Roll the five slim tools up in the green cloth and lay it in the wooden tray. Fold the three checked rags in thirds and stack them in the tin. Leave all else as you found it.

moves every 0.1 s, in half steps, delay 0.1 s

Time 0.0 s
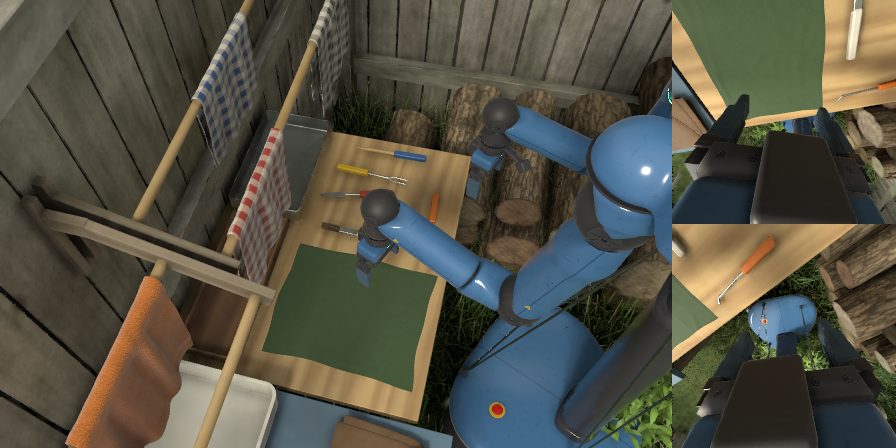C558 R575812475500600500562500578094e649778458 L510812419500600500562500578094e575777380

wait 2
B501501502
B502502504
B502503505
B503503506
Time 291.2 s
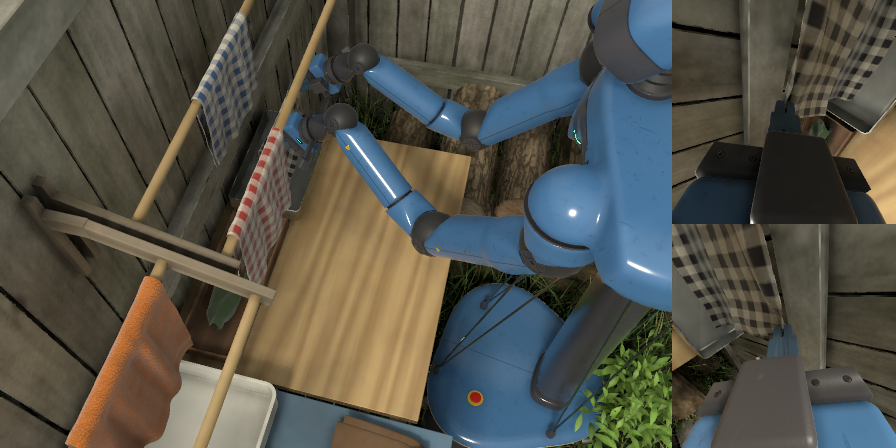C558 R458797542422558522444419516002e572794500 L445797496422559522556581484002e539790425

R504488498 L504490498
R504482498 L505482498
R505478498501500502500 L506478499501500502500
R508476499 L508476499
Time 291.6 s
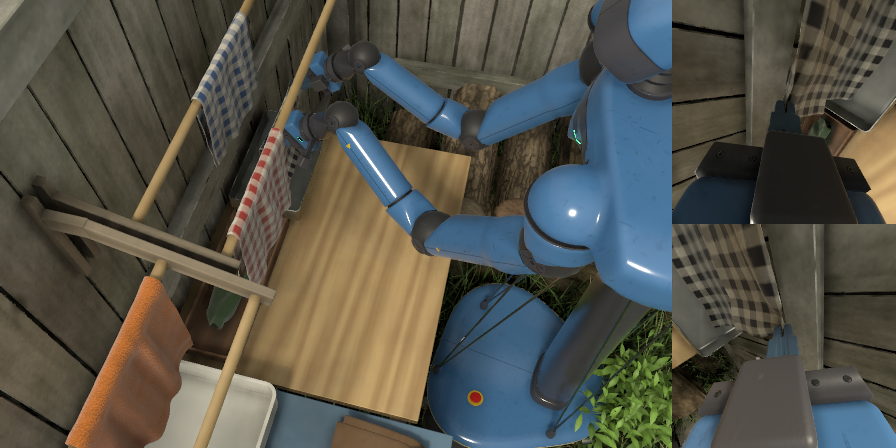C558 R459794542422558522444419516002e571794500 L446794496422558522556581484002e539790425

R510478498501500502500 L510478498
R510480498 L510480498501500502500
R509486496 L510486498
R509492496 L509490496
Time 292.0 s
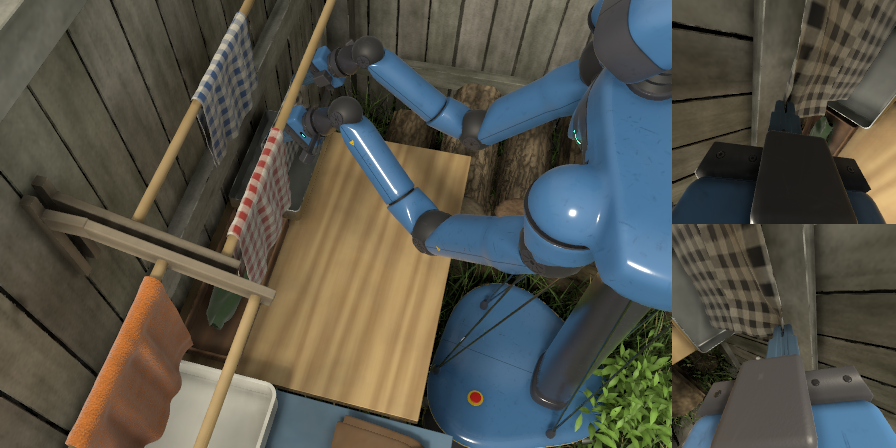C558 R461790542421557523445418516002e572794500 L448790495421557523555582484002e540790426

R509494496 L509494496
R512496497 L512496497
R514496496 L514496496
R515496495 L515496495
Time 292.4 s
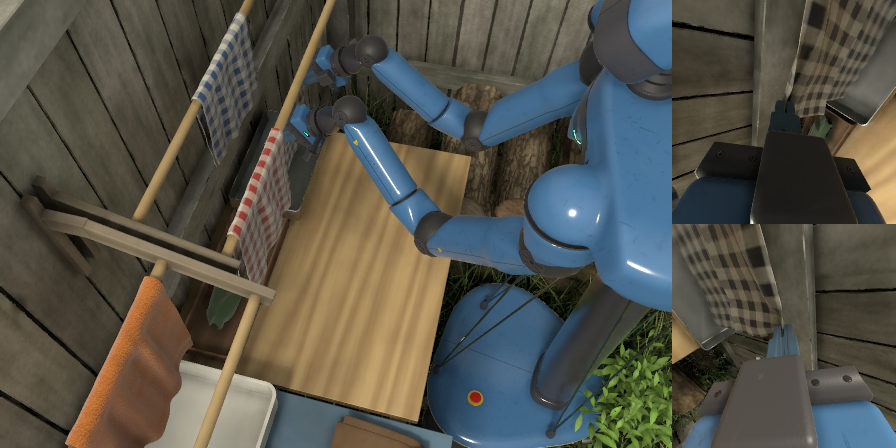C558 R464789541421557523445418516002e573796499 L450789494421557523555582484002e541791425

R517498494 L517496494
R517498494 L517498494
R517496494 L515498495
R515498495 L515498495
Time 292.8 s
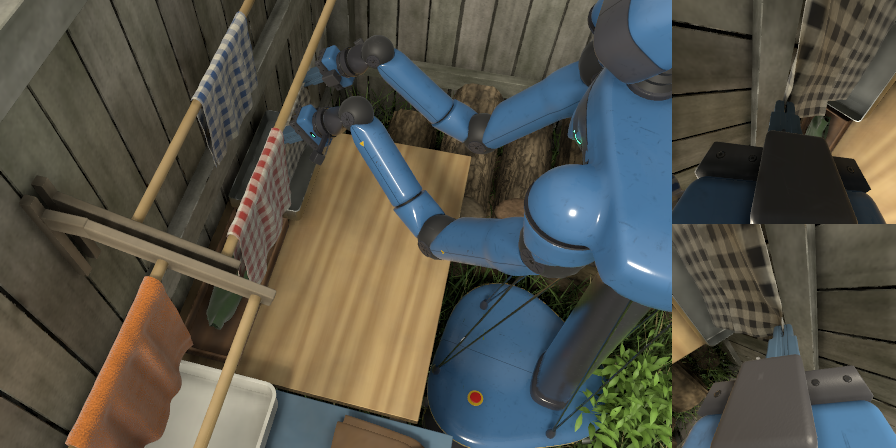C558 R467788540421557523445418516002e575797499 L454788493421557523555582484002e543793424

R515498495 L515498495
R515498495 L515498495
R514498496 L514498496
R512498497 L512498497
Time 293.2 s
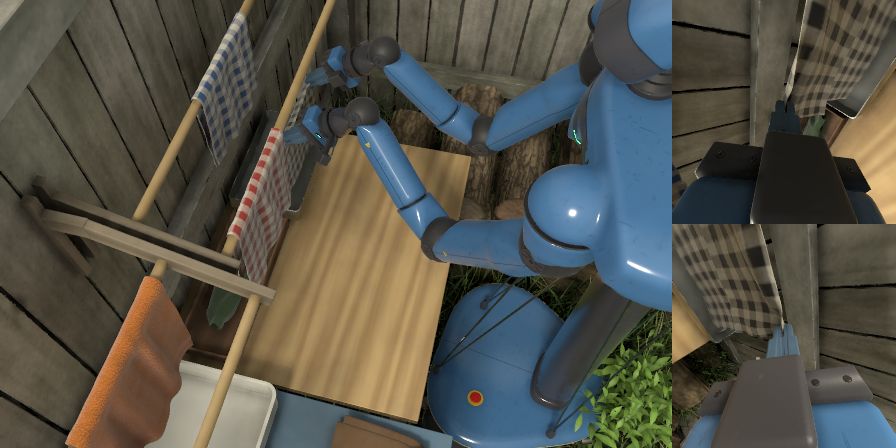C558 R470788539421557523445418516002e577799498 L457788492421557523555582484002e545794423

R510498498 L510498498
R505500498 L507498497
R504500498 L504500498
R502502499 L502504499
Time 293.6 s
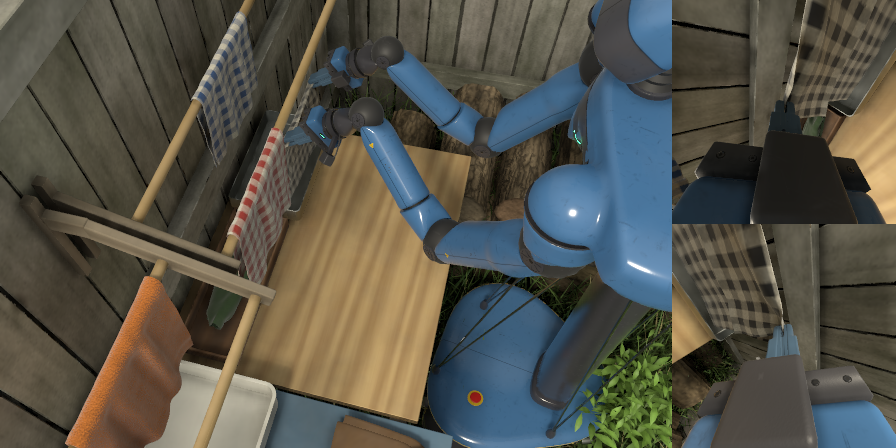C558 R472788539421557523445418516002e578799498 L459788492421557523555582484002e546795423

R500508500 L500510500
R498516501 L498516501
R498522501 L498522501
R498524501 L497524499
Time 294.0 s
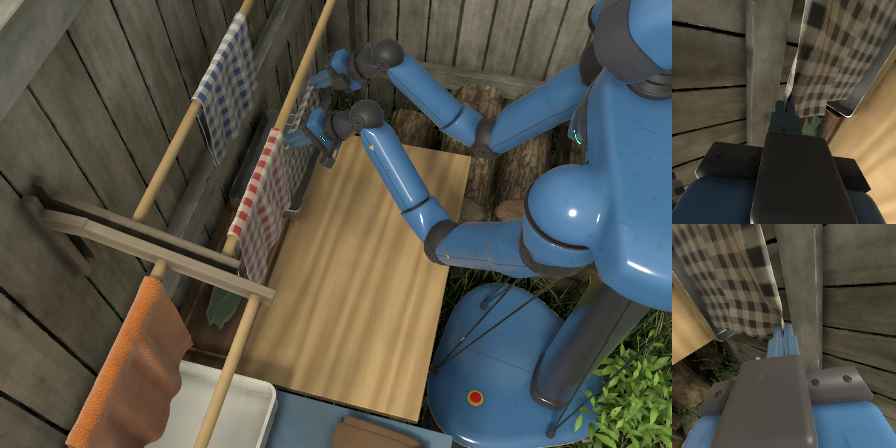C558 R472791539421557523445418516002e579800497 L458791492421557523555582484002e546795423

R497524499 L497524499
R497518499 L498516501
R498512501 L498512501
hold
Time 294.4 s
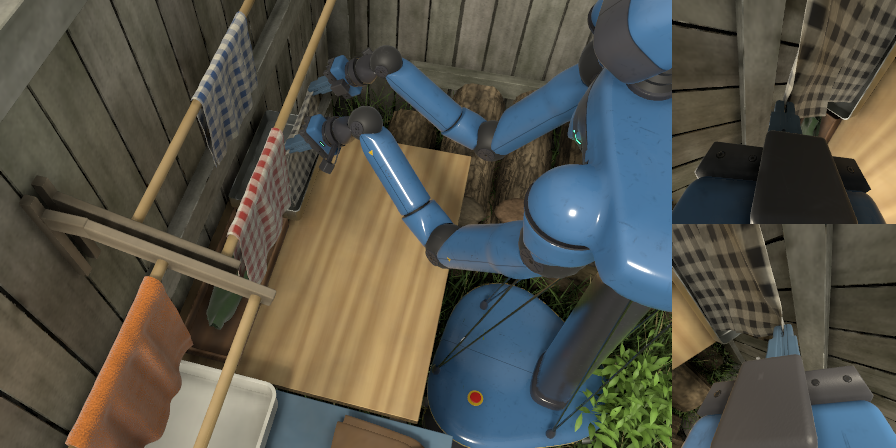C558 R471796539421557523445418516002e581801496 L458796492421557523555582484002e547797421

hold
hold
hold
hold
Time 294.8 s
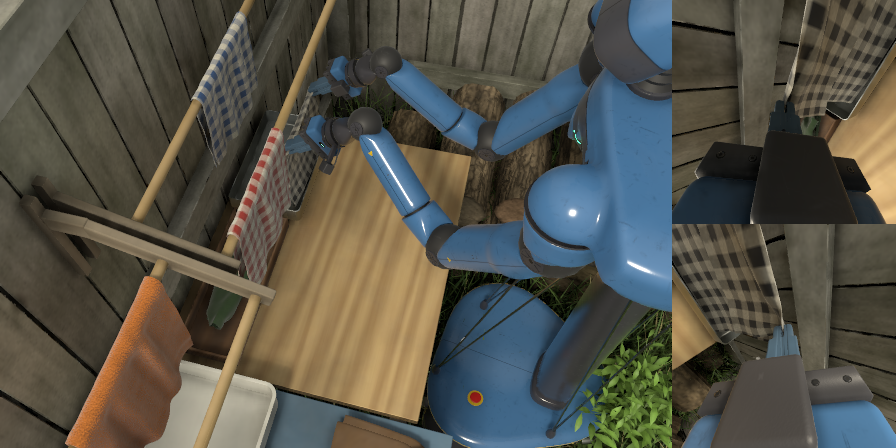C558 R471796539421557523445418516002e581801496 L458796492421557523555582484002e547797421

hold
hold
hold
hold
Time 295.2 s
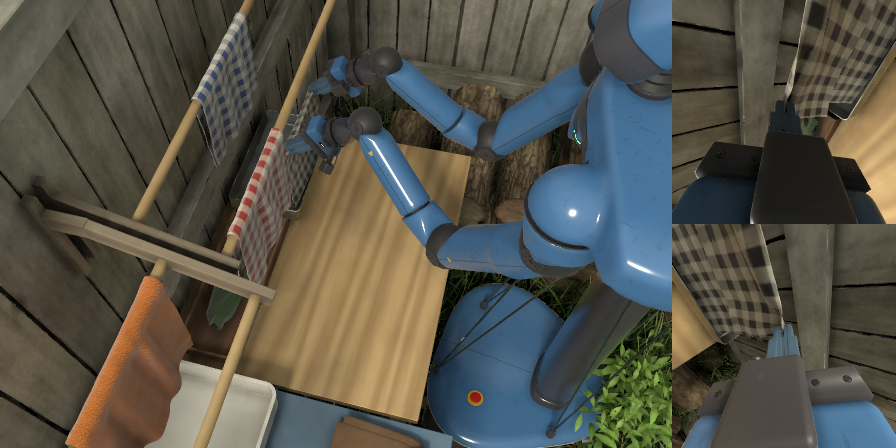C558 R471796539421557523445418516002e581801496 L458796492421557523555582484002e547797421

hold
hold
hold
hold
